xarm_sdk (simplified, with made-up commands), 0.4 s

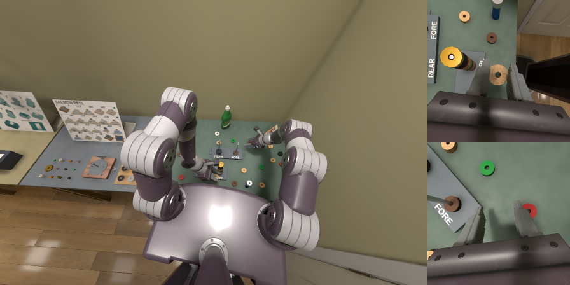R 556 -134 61, 25 52 -82, 90 -43 0, 50. L 246 43 166, 1 -57 -82, -100 -1 -1, 31. Base. Camera 11 12 914, 51 10 -86, 18 -98 0
right.set_servo_cartesian([556.4, -133.7, 61.0, 179.8, -35.0, 64.6])
right.set_gripper_position(451)
left.set_servo_cartesian([245.8, 42.7, 165.8, -179.3, -34.5, -89.9])
left.set_gripper_position(282)
base.move(0.0, 0.0, 0.0)

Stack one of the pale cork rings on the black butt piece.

right.set_servo_cartesian([609.2, -154.8, 59.4, 179.6, -35.1, 60.3])
right.set_gripper_position(457)
left.set_servo_cartesian([324.5, 66.8, 207.5, -179.3, -33.7, -90.3])
left.set_gripper_position(259)
base.move(-0.1, 0.0, 0.0)
